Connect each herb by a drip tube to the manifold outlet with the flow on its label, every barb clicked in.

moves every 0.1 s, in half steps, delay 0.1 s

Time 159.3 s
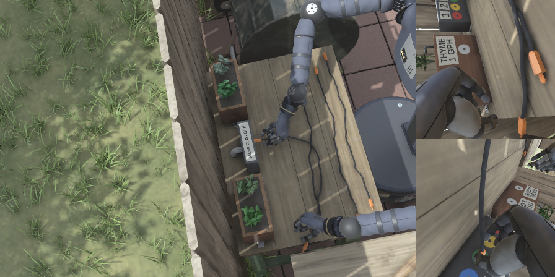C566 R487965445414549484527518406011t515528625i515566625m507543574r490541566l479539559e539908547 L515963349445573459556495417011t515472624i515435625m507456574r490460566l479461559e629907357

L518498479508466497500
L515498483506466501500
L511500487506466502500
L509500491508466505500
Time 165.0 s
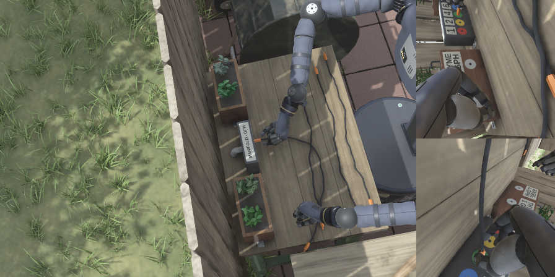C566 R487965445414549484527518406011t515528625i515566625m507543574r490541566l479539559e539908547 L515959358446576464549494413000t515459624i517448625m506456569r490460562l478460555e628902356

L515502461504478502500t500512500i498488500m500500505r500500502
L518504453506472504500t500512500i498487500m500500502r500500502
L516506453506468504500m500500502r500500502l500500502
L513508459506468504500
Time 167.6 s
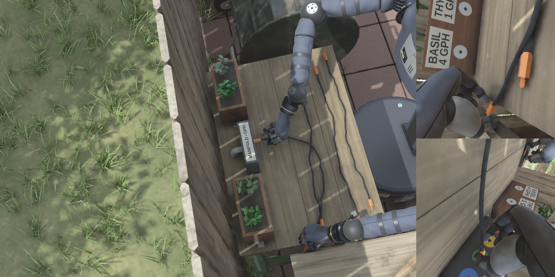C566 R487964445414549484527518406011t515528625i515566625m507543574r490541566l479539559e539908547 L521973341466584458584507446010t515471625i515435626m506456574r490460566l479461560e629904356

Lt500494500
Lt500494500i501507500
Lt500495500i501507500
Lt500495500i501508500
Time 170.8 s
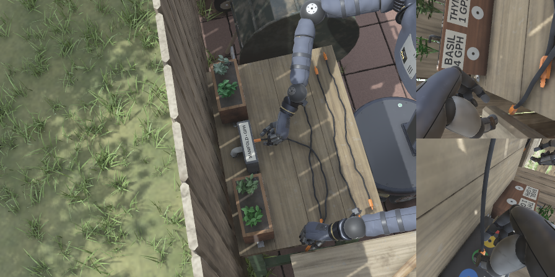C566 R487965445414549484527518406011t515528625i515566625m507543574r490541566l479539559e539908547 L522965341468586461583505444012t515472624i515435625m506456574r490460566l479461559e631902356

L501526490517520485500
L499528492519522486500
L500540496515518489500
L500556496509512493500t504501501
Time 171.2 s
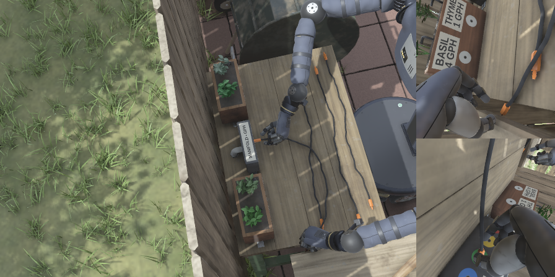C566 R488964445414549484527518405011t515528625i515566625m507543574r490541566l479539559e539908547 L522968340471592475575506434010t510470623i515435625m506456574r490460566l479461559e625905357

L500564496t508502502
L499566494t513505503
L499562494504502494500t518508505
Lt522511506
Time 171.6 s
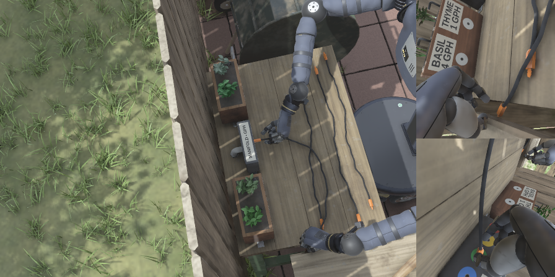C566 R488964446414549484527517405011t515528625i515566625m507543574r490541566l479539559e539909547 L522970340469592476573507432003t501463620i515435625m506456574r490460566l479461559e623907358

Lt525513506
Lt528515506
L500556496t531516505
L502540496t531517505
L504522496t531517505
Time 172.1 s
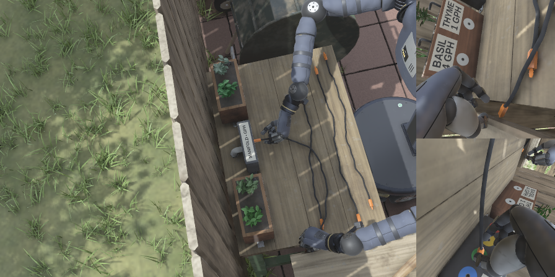C566 R488964446414549484527517405011t515528625i515566625m507543574r490541566l479539559e539909547 L521969340469592476573507432004t503464621i515435625m506456574r490460566l479461559e622907358

L506504497t531517504e496488498
L510492499504500494500t529516502
L514488501498496500500
R502498498 L514480505489490509500t506507499
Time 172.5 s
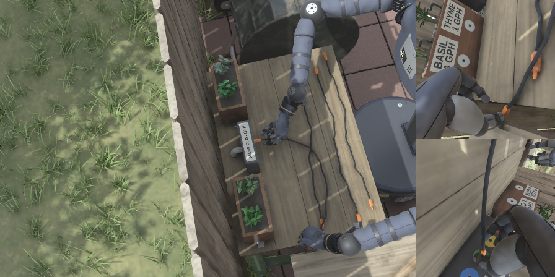C566 R487965445414549485527518406011t515528625i515566625m507543574r490541566l479539559e539909547 L521967340472593477573505431018t534478625i515435625m506456574r490460566l479461559e624904357

L522482522483486513500t501503499
R500500502 L529484537481484516500t490497500
L527490538483486517500t483491500
L523498532485488513500t484491500
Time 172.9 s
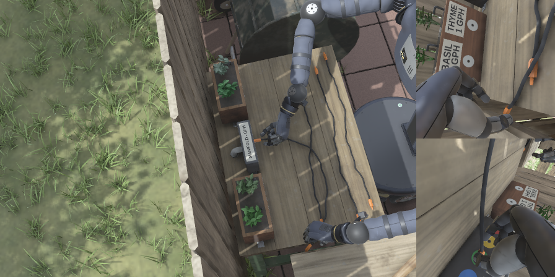C566 R487965445414549484528518406011t515528625i515566625m507543574r490541566l479539559e539908547 L527963345466586462579505439020t531480625i515435625m506456574r490460566l479461559e638900355

L522504530485488511500t487493499
L514506523487490513500
L509510515489492511500
L503518506494494505500t499499500
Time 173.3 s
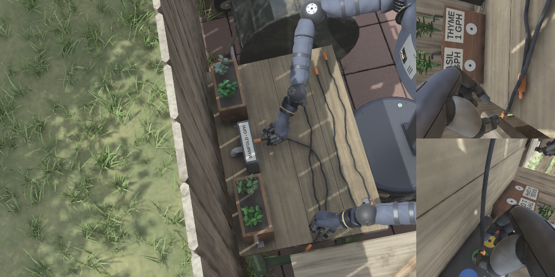C566 R487965445414549484528518406011t515528625i515566625m507543574r490541566l479539559e539908547 L530963350462579452583506445012t516472624i515435625m506456574r490460566l479461559e643900355

L500524500
L498528498
L500528500
L500528500
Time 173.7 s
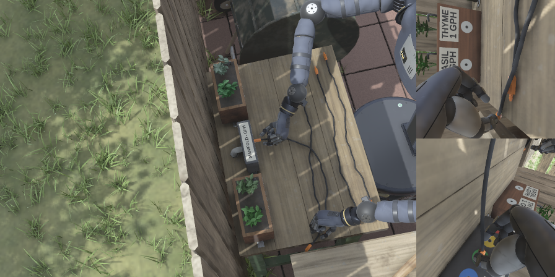C566 R487965445414549484527518406011t515528625i515566625m507543574r490541566l479539559e539908547 L531968350462577448584506447011t515472624i515435625m506456574r490460566l479461559e642901355

L502526500
L500514500
hold
hold
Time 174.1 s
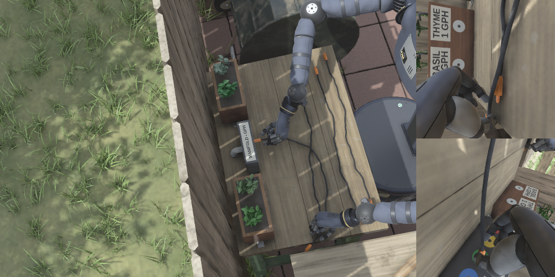C566 R487965445414549484527518406011t515528625i515566625m507543574r490541566l479539559e539908547 L531973350462576448584506447011t514471624i515435625m506456574r490460566l479461559e640903355

Lt501496500i500505500
hold
Lt501496500i500505500
L500502500t502496500i501505500
Lt502496500i501505500
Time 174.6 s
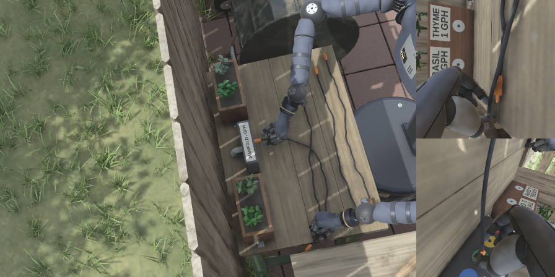C566 R487965445414549484527518406011t515528625i515566625m507543574r490541566l479539559e539909547 L531973350462576448584506447006t513469624i515440625m506456574r490460566l479461559e640903355

Lt502495500i501505500
Lt502495500i501505500
Lt501495500i500506500
Lt501495500i500506499
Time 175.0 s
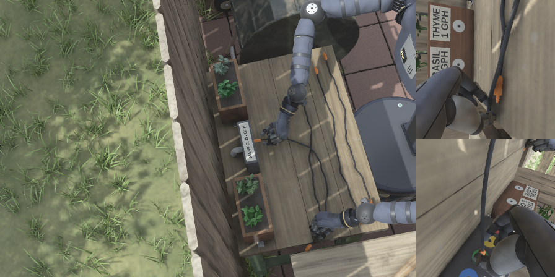C566 R487965445414549484527518406011t515528625i515566625m507543574r490541566l479539559e539908547 L531973350462576448584506447000t514464624i516444626m506456574r490460566l479461559e640903355

Lt501494500i501507499
Lt501493499i501507498
Lt501494499i501504499
Lt502489497i502510497m500500499r500500499
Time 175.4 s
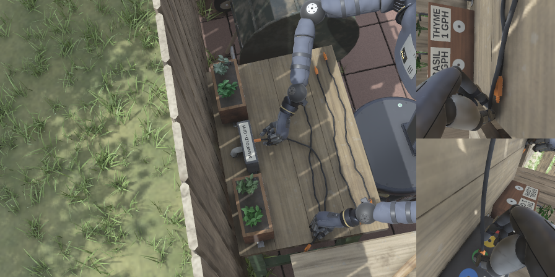C566 R487965445414549484527518406011t515528625i515566625m507543574r490541566l479539559e539908547 L531973351462576448584506446000t514463626i516446626m506456574r490460566l479461559e640903355

Lt502484495i502515495m500500497r500500497l500500498
Lt502481493i503518493l501500497
Lm500500497r500500497
R500500500 Lm500500497r500500497l501499497
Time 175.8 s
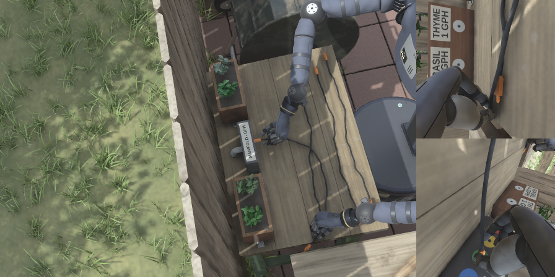C566 R487965445414549484527518406011t515528625i515566625m507543574r490541566l479539559e539909547 L531973350462576448584506447000t514462625i516447626m506456572r490460563l479461557e641903355

Li503518493m500500497
Lm500500497r500500497l500500498
L498500500m500500497r500499497l500500498
L498490502m500500497l500500498
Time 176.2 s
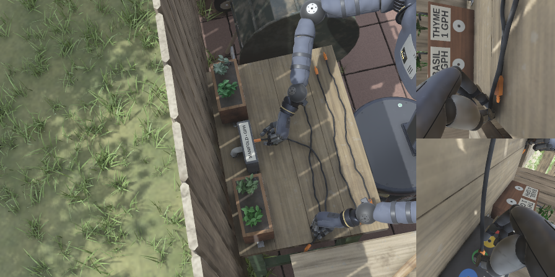C566 R487965445414549484527518406011t515528625i515566625m507543574r490541566l479539559e539908547 L531973350462576448584506447000t514462625i517447626m506456568r490460560l479460554e641903355

L498476504m500500497r500499498l500499498
L497462512500502500500t502484495i502516494m500500497r500499498
L496456522500506500500t501489496i501512496m500499498l500499499
L491466533500510502500t502490497i502510497r500499499e500488498
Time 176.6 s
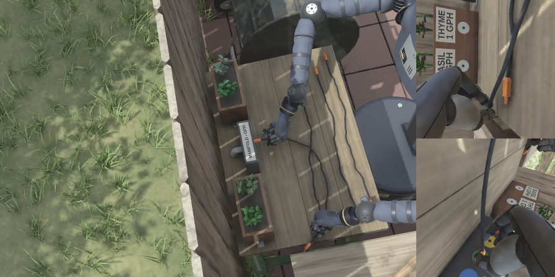C566 R487965445414549485527518406011t515528625i515566625m507543574r490541566l479539559e539908547 L530968352462577449584506446000t514462625i516447626m506456564r490459558l478459552e641901355

L488484543500514500500m500500501r500499500e490490499
L486502549500516500500l500500501
L488518547500514500500t501489497
L490530543500514500500
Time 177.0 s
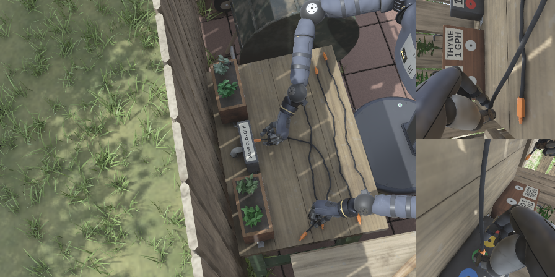C566 R487965445414549485527518406011t515528625i515566625m507543574r490541566l479539559e539908547 L528964361456576452578506438000t515463625i517447626m506456564r490458557l478459552e640900355

L491532539500514500500
L494530528500510500500l501500500
L497524518500506500500m500500501r500500501
L499512508
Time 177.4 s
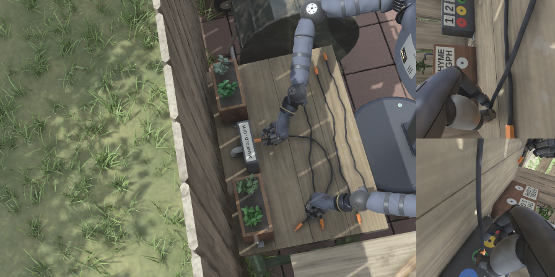C566 R487965445414549484527518406011t515528625i515566625m507543574r490541566l479539559e539908547 L525971369452576457572506431000t515463625i517447626m506456565r490458557l478459552e635902355

hold
hold
hold
hold
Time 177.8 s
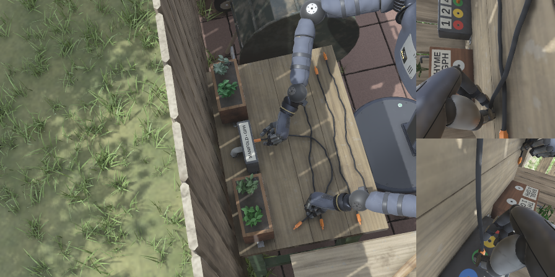C566 R487965445414549484527518406011t515528625i515566625m507543574r490541566l479539559e539908547 L525972370452576457571506430000t515463625i517447626m506456565r490458558l479459553e635903355

Lt501491497i501508497l500500501
Lt501498498i500500499m500500504r500500502
Lt500506499i498491500m500500506r500501504l501502506
Lt500507499i498487500m500500506l500502505
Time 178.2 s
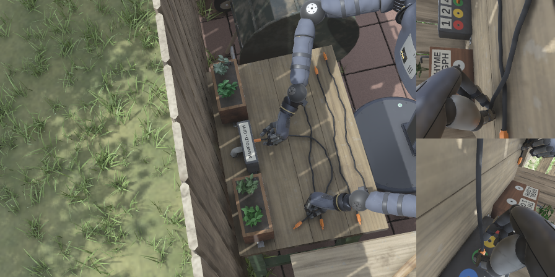C566 R487965445414549484527518406011t515528625i515566625m507543574r490541566l479539559e539908547 L525972370452576457571506430000t515465625i517448626m506456568r490458559l478459554e635903356

Lt501507499i498486498m500500505l500501504
Lt500504500i499492499m500500502r500500502l500500502
Li499497500m500500502
Lr500500502
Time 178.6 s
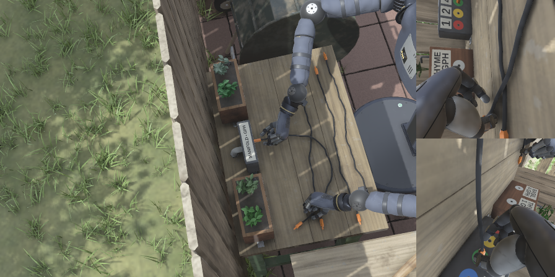C566 R487965445414549484527518406011t515528625i515566625m507543574r490541566l479539559e539908547 L525972370452576457571506430012t515472624i515434625m506456573r490459563l478461558e635903355

Li500501500r500500502
hold
L500494500500502500500i500501500r500501501
L498482500500504500500r500501501
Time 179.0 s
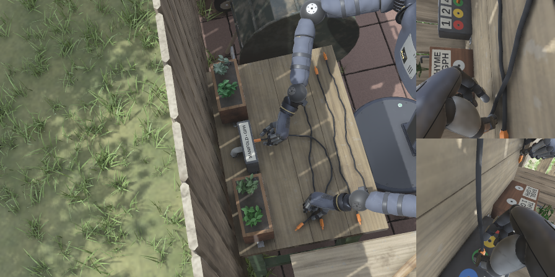C566 R487965445414549484527518406011t515528625i515566625m507543574r490541566l479539559e539908547 L525972370452576457571506430012t515472624i515434625m506456574r490459565l479461559e635903355

L493474493500506500500
L485468485500508500500
L474470476500510500500
L466478471500510500500
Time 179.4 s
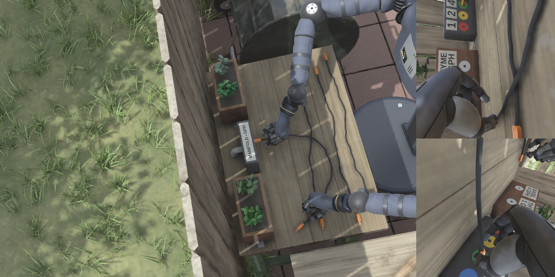C566 R487965445414549484527518406011t515528625i515566625m507543574r490541566l479539559e539908547 L524967368450576459568506427012t515472624i515435625m506456574r490460566l479461559e635900355

L466488473500508500500
L474496478
L485500487500502500500
L494498496500502500500
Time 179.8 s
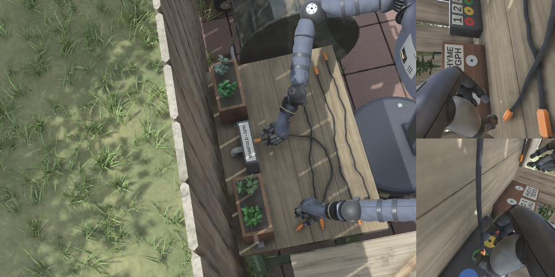C566 R487965445414549485527518406011t515528625i515566625m507543574r490541566l479539559e539908547 L516964362448576462564506423012t515472624i515435625m506456574r490460566l479461559e629899356

hold
L500500500
hold
hold
L503512492500496500500e494494499
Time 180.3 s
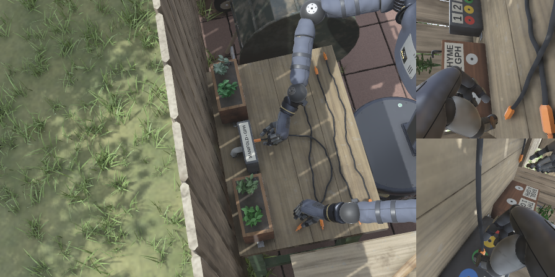C566 R487965445414549484527518406011t515528625i515566625m507543574r490541566l479539559e539908547 L516964362447576463563506423012t515472624i515435625m506456574r490460566l479461559e629899356

L505524484500490500500
L505534488
L504540494500496500500
L502534498
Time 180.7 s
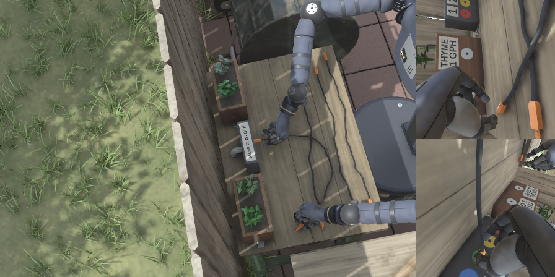C566 R487965445414549484527518406011t515528625i515566625m507543574r490541566l479539559e539908547 L516969360449576461567506426012t515472624i515435625m506456574r490460566l479461559e628899356

L500522500
Lt501500500
hold
L500506500t504501500
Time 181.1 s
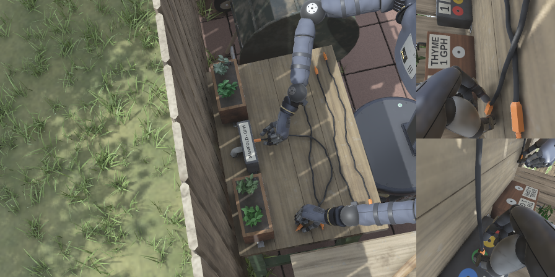C566 R487964445414549484527518406011t515528625i515566625m507543574r490541566l479539559e539908547 L517973359449576460568506426011t512471624i515435625m506456574r490460566l479461559e626901356

Lt505501500
Lt505501501
Lt504498501i500504500
Lt503497501i500505500
Lt503496500i501505500
Lt503495500i501505500
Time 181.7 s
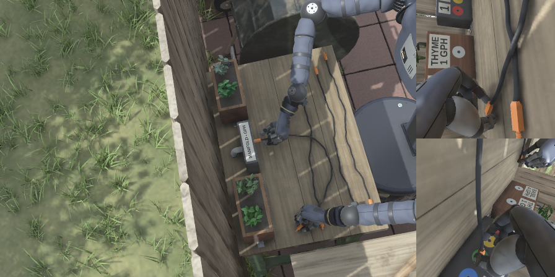C566 R487964445414549484527518406011t515528625i515566625m507543574r490541566l479539559e539908547 L517973359449576460568506427009t512470624i515437626m506456574r490460566l479461559e626901356

Lt503494500i501506500
Li501506500
Lt502495500i501507500
Lt502498500i500504499
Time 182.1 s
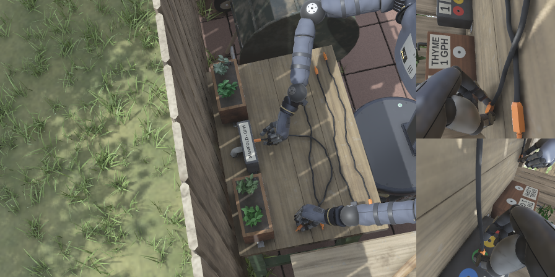C566 R487964445414549484527518406011t515528625i515566625m507543574r490541566l479539559e539908547 L517973359449576460567506426002t513466625i516442626m506456574r490460566l479461559e627901356

Lt502493498i501508497m500500499r500500499
Lt503488496i502513494m500500497r500500497l500500497
Lt505484494i503515493l501500497
Li503514493m500500497r500500497
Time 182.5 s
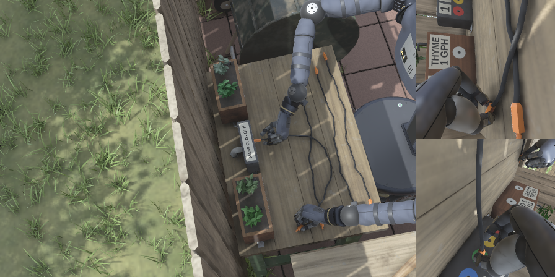C566 R487964445414549484527518406011t515528625i515566625m507543574r490541566l479539559e539908547 L517973360449576460567507426000t513465624i516444627m506456572r490460564l479461558e626901356

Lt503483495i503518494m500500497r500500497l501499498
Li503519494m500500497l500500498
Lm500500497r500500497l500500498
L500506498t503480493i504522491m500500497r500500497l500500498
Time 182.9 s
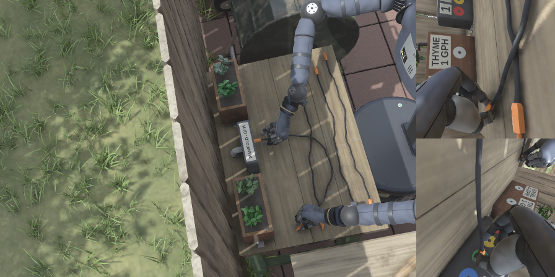C566 R487964445414549484527518406011t515528625i515566625m507543574r490541566l479539559e539908547 L517973359449576460567507426000t513464624i516443627m506456569r491460561l479460555e627901356

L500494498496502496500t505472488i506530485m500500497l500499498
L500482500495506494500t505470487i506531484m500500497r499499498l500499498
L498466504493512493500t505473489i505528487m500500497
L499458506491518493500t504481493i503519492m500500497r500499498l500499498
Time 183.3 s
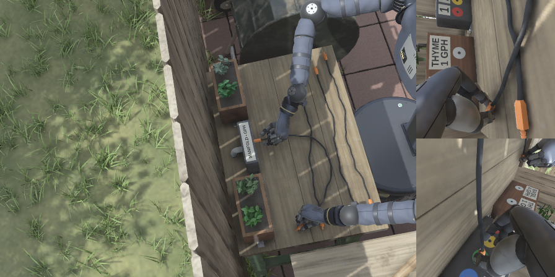C566 R487965445414549484527518406011t515528625i515566625m507543574r490541566l479539559e539908547 L517971359450576460566504425000t513464625i516445626m506456565r490460558l479460553e627900356

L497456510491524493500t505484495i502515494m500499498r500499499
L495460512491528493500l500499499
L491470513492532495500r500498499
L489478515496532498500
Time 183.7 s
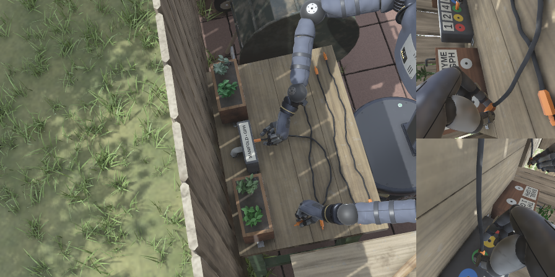C566 R487965445414549484527518406011t515528625i515566625m507543574r490541566l479539559e539908547 L516961362446576464549494413000t513465625i516444626m506455563r490459557l478458551e626899356

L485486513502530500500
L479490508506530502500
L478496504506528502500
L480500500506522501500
